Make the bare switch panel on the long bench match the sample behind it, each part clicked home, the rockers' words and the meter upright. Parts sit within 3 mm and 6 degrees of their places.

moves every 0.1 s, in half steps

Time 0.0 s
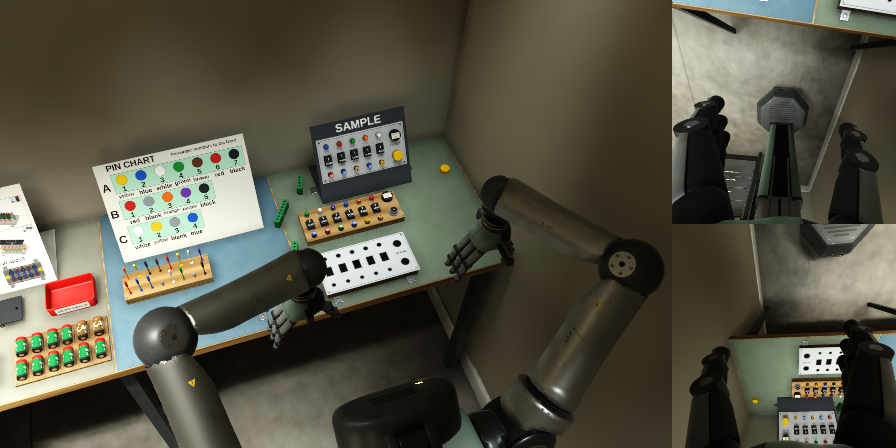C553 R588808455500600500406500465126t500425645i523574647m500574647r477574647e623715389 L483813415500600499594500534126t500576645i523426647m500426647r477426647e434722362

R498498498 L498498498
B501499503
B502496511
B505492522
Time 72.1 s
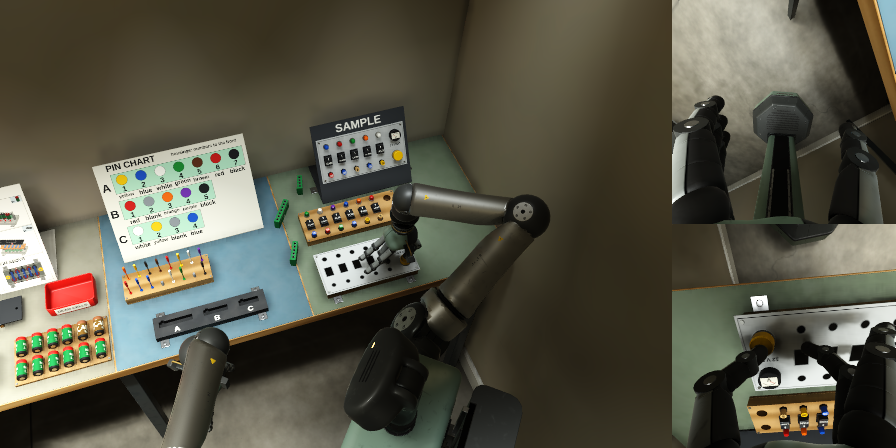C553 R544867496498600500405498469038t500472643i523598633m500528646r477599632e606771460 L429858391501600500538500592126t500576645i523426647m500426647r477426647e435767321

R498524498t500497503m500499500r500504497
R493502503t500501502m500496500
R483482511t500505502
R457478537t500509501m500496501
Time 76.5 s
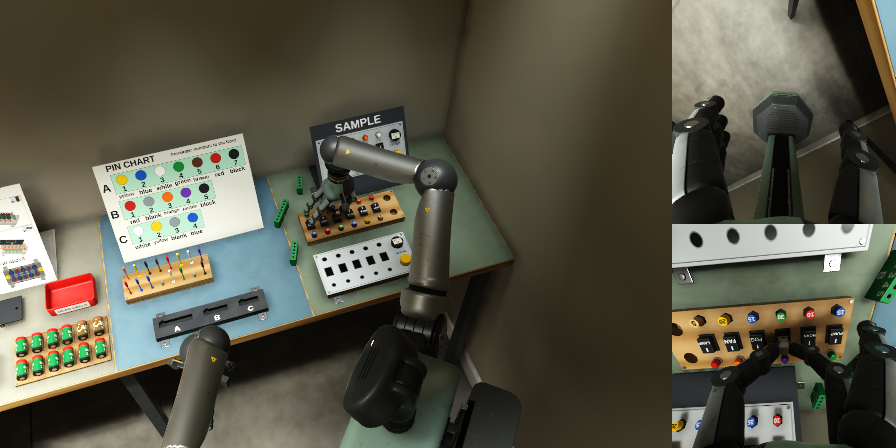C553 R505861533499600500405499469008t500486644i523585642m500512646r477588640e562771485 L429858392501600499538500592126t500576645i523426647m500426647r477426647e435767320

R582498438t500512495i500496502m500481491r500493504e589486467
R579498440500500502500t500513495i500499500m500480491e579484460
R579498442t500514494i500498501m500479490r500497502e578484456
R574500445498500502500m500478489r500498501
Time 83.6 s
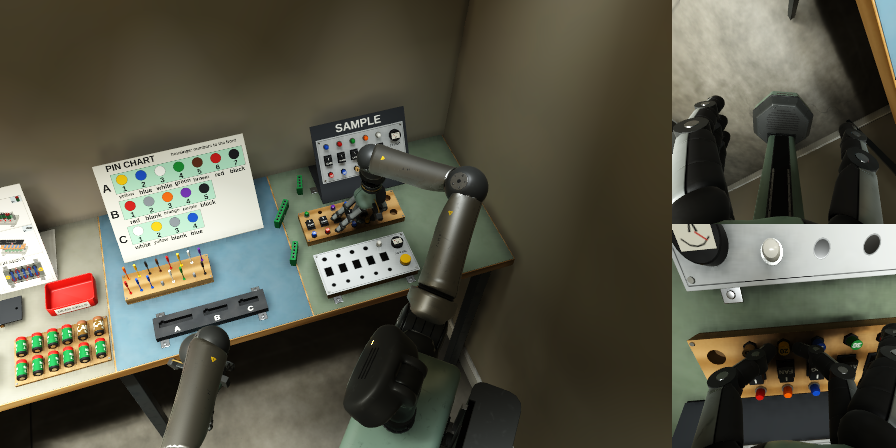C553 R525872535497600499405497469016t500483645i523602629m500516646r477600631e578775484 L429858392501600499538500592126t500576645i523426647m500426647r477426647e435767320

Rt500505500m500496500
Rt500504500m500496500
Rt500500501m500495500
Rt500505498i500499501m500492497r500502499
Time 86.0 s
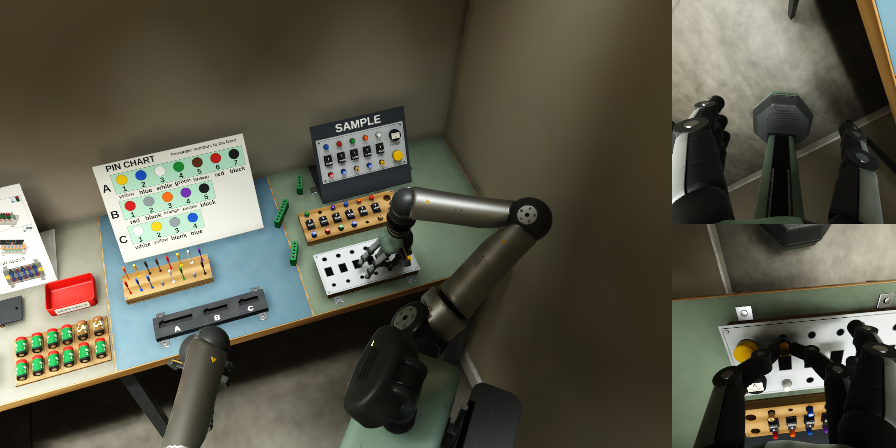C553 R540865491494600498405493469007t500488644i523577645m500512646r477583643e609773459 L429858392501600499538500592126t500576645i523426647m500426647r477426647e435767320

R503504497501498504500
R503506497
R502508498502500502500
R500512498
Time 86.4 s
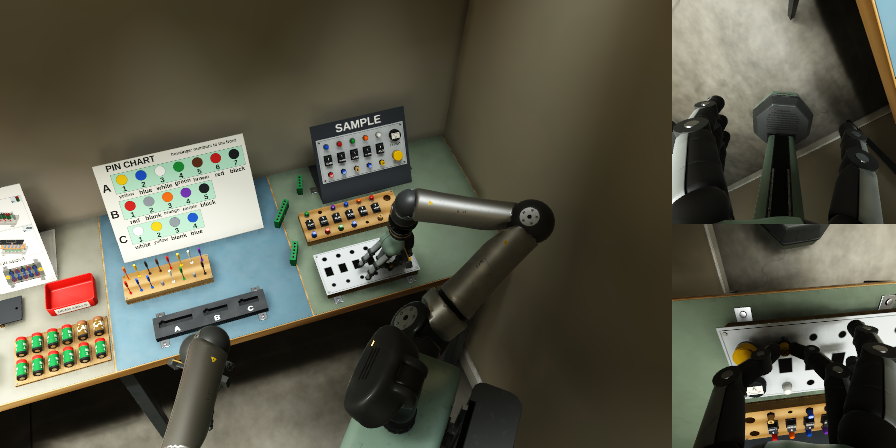C553 R540867491492600498406492468007t500488644i523577645m500512646r477583643e610774458 L429858392501600499538500592126t500576645i523426647m500426647r477426647e435767320

R500514498
R500514498
R500510498
hold
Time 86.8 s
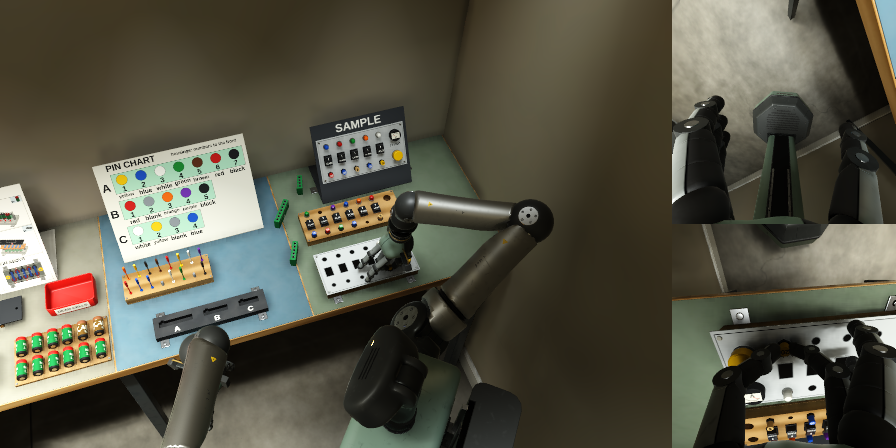C553 R540870491491600499406491468007t500488644i523577645m500512646r477583643e610775459 L429858392501600499538500592126t500576645i523426647m500426647r477426647e435767320

R503500497
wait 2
Rt500507497m500488495
Rt500499500m500499500
Rm500501500
hold
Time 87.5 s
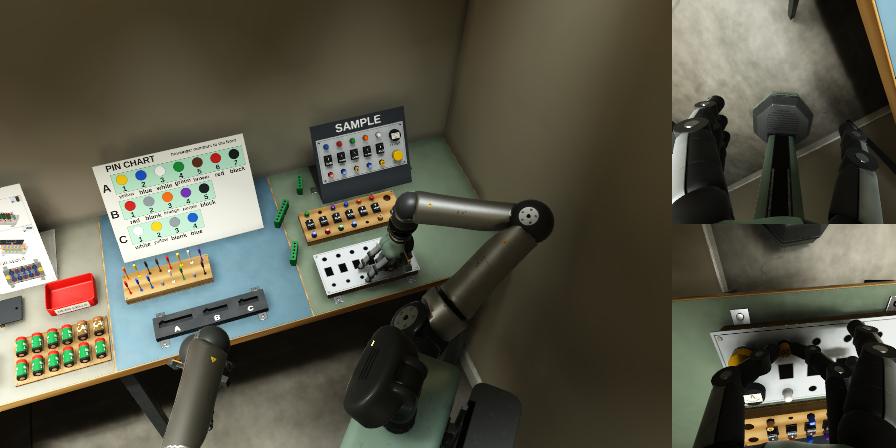C553 R540870491491600499406491468010t500486644i523577645m500515647r477583643e610775459 L429858392501600499538500592126t500576645i523426647m500426647r477426647e435767320

Rt500499500
Rt500498500i500502499m500500499r500501499
Rt500494500i500503499m500504500r500502499
Rt500493500i500514493m500505500r500511493
R500498498t500495500i500517491r500513492
Rt500496501i500516490m500501500r500512492
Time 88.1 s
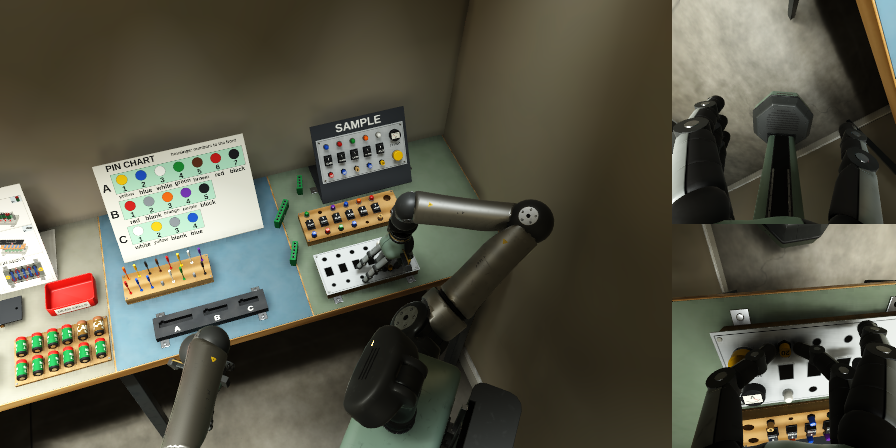C553 R540870491491600499406491468020t500481644i523590639m500519647r477591638e610775459 L429858392501600499538500592126t500576645i523426647m500426647r477426647e435767320

Rt500497501i500511492r500509493
Rr500506495
R502492498
R502482498i500503497r500504496
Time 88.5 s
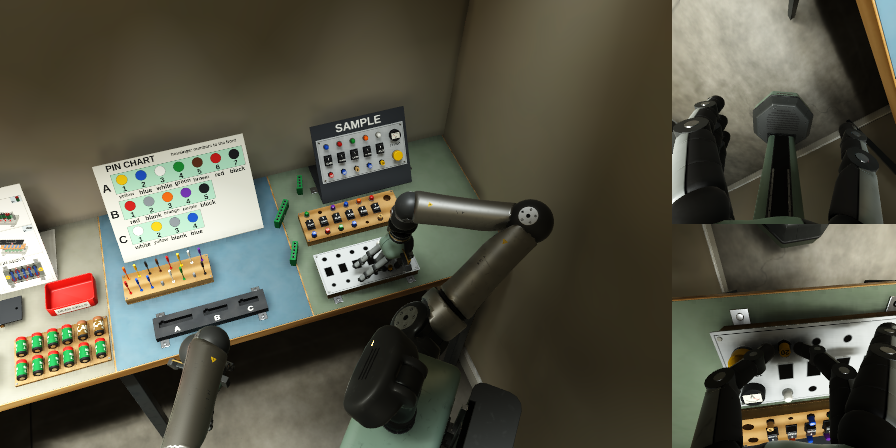C553 R540870491491600499406491468022t500479645i523600632m500519646r477600632e610775459 L429858392501600499538500592126t500576645i523426647m500426647r477426647e435767320

R495474495500500498500t500499500
R482470490501502496500t500501500i500503497r500503497
R476482490499502496500
R477498491499500496500
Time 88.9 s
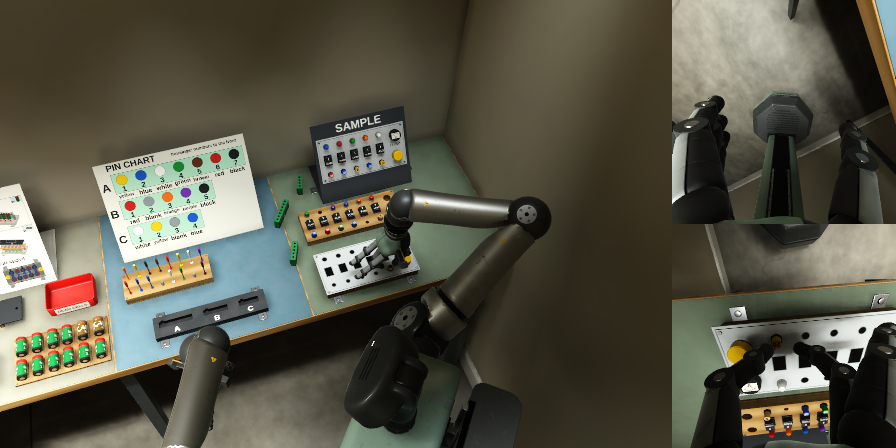C553 R537865490494600499405494468022t500479645i523600632m500519646r477600632e607773461 L429858392501600499538500592126t500576645i523426647m500426647r477426647e435767320

R485512493
R495520495i500504496
R500522498
R500530498
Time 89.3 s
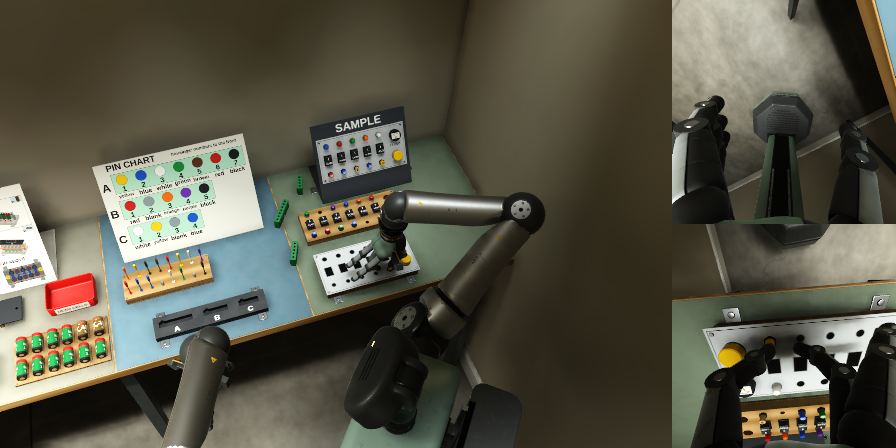C553 R535867489495600499405495468020t500481644i523600631m500519646r477600631e605774464 L429858392501600500538500592126t500576645i523426647m500426647r477426647e435767320

R498532498
R495530495498500502500t500497503
R495530495t500495504
hold
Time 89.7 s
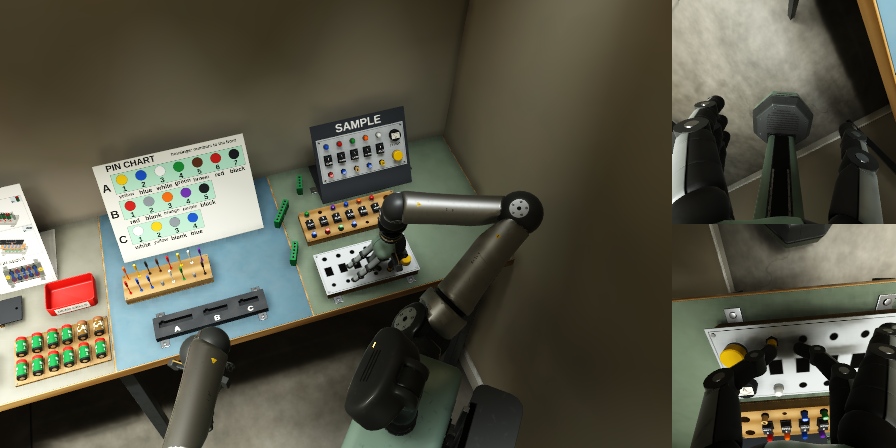C553 R536868490497600500405498469018t500483642i523600631m500519646r477600631e604774465 L429858392501600500538500592126t500576645i523426647m500426647r477426647e435767321

Rt500494505
R495514497t500491505m500502500
R494490499t500491506
R483478519t500491505
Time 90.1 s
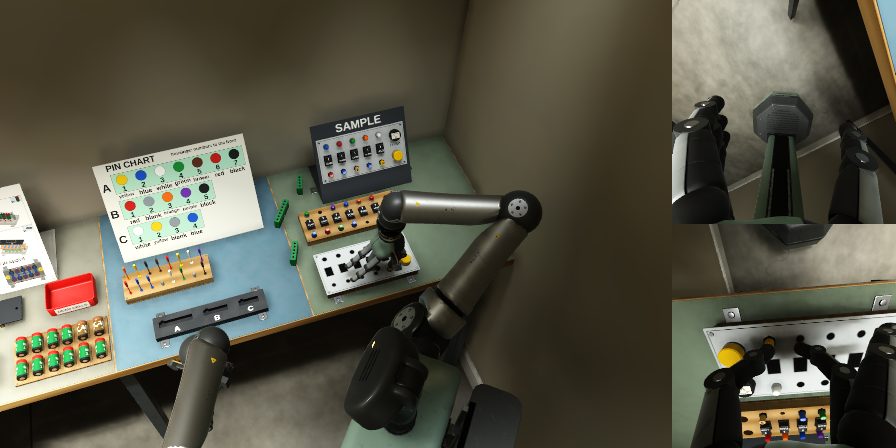C553 R535867490497600499405497468024t500478645i523600631m500520647r477600631e604774465 L429859392501600499538500592126t500576645i523426647m500426647r477426647e435768320

R464478549t500495502
R452488569t500502499e441482542
R445496580t500504497e425482549
R443500581e426498553
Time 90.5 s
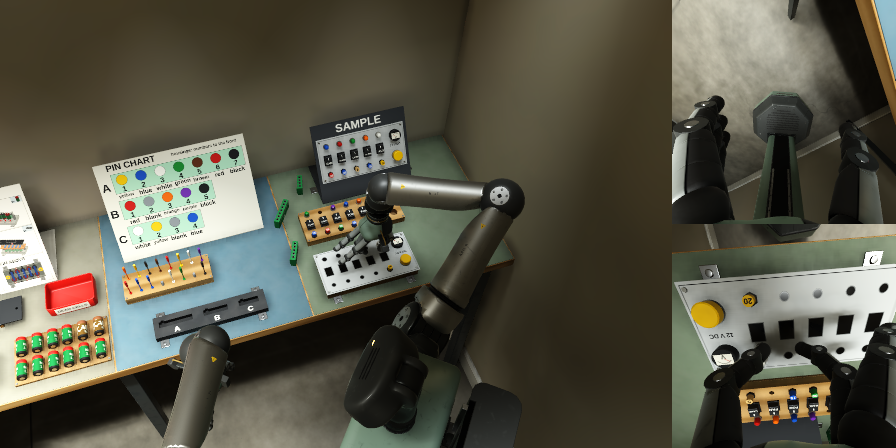C553 R525864504496600498405495469027t500476647i523600631m500521647r477600631e593771473 L429858392501600499538500592126t500576645i523426647m500426647r477426647e435767320

R443502579e428512554
R445500580502500500500e425512549
R445500580e418508543
R445500578
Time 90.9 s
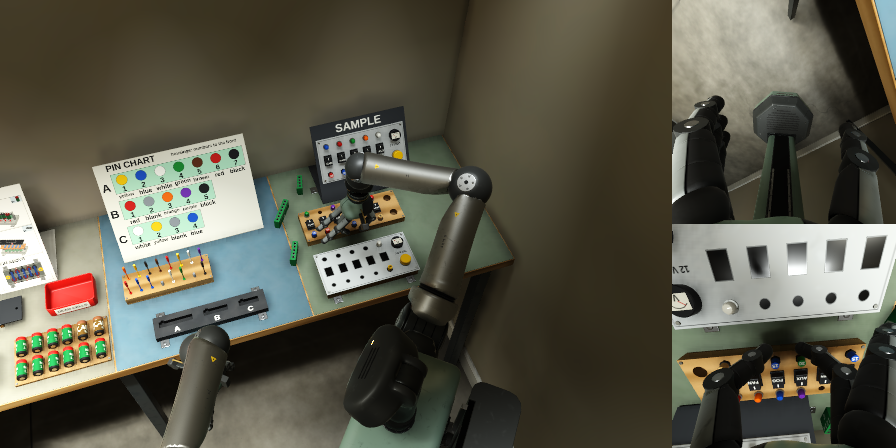C553 R513865522496600498405496469025t500477645i523600631m500521647r477600631e577773483 L429858392501600499538500592126t500576645i523426647m500426647r477426647e435767320

R445500578
R454508566
R467524548
R482532525502500500500
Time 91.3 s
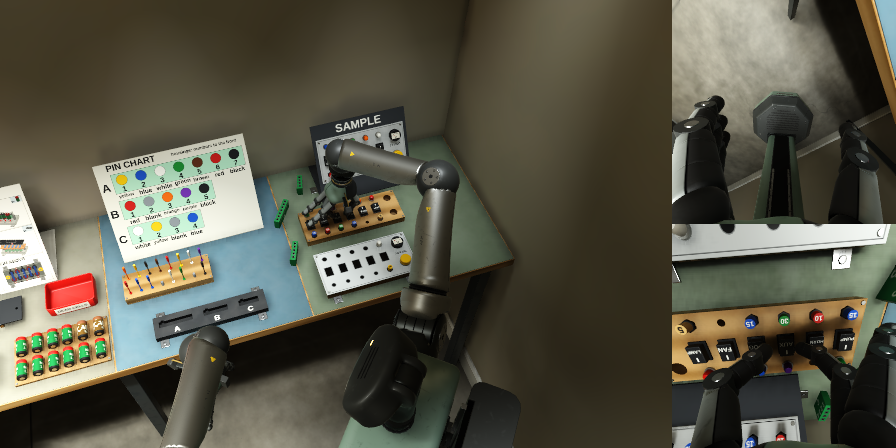C553 R503868536496600498405496469025t500478645i523600631m500521647r477600631e560774488 L429858392501600499538500592126t500576645i523426647m500426647r477426647e435767320

R494528507
R500518500
R501508496
hold
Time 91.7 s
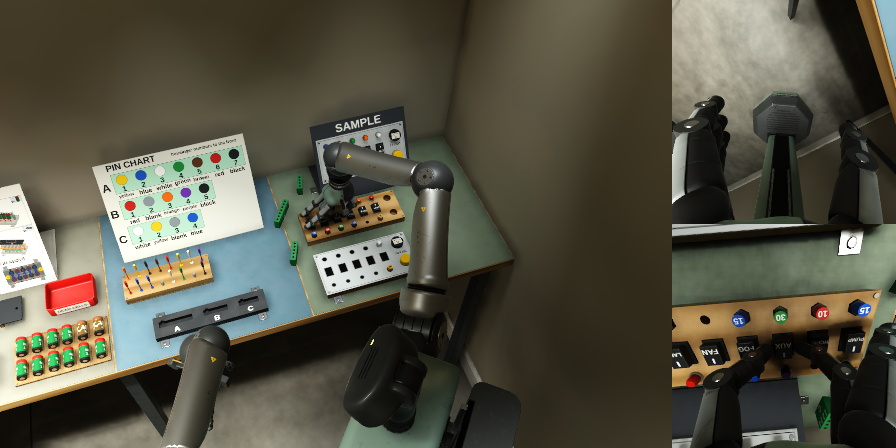C553 R502872538496600499405496469024t500478645i523600631m500520646r477600631e559777489 L429858392501600499538500592126t500576645i523426647m500426647r477426647e435767320

hold
hold
R502500498t500502500i500503498m500497500r500502498
R502502498t500504500m500496500
Rm500496500
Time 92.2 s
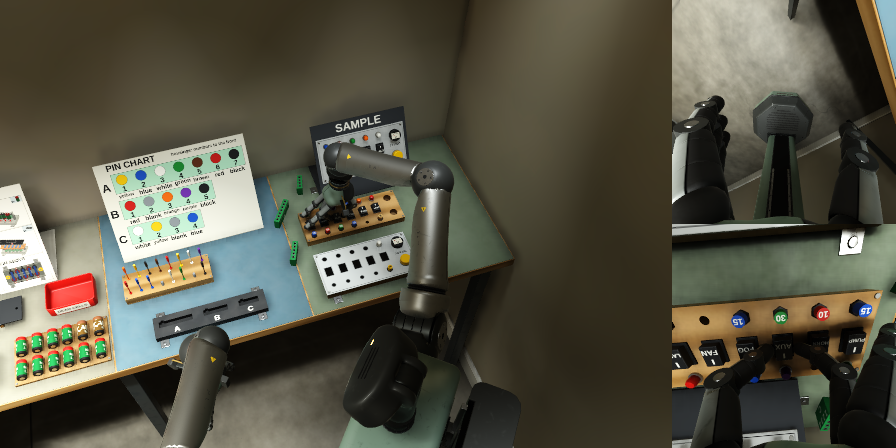C553 R502873538496600499405496469021t500480644i523602630m500518646r477600632e559777490 L429858392501600499538500592126t500576645i523426647m500426647r477426647e435767320

Rt500504500m500496500
Rt500504500m500501500
R501498496t500500501m500499499
Rt500505498i500498502m500490496r500501499
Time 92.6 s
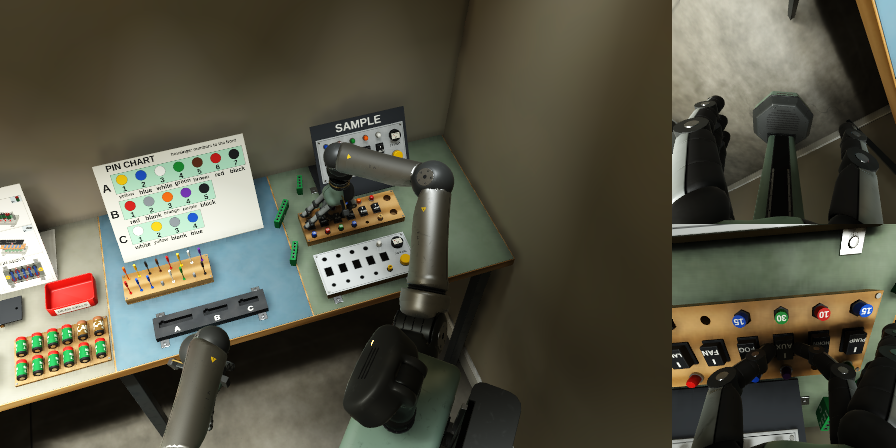C553 R502873538496600499405496469018t500482645i523603629m500517646r477600632e559777490 L429858392501600499538500592126t500576645i523426647m500426647r477426647e435767320

R501494496t500511496i500494505m500480492r500498501
R501476496t500515494m500477490r500495504
R503456495i500494505r500495504
R517444479t500515494i500494505r500496503
